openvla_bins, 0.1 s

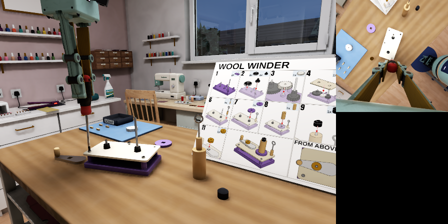R -216 -62 550, 4 97 22, -12 22 -97, 31. Base. Camera 270, -4 -97 -22

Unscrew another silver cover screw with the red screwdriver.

128 128 128 126 97 121 0 128 128 128
